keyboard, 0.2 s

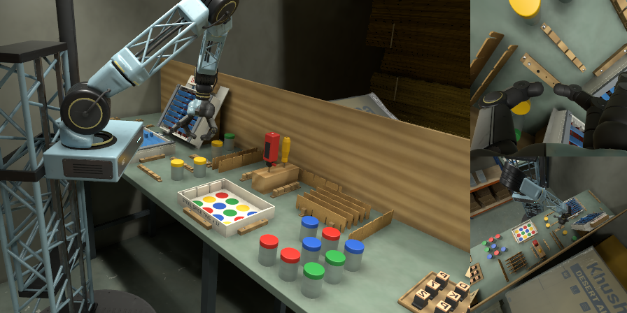R -127 562 1612, -7 100 -7, -99 -6 16, 17, tips 0 -21 158, 30 125 157, 0 19 160, -30 125 157. Base. Camera 672, 2 37 93, 100 -6 0

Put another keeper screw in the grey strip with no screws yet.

> d18 f28 s6 q3
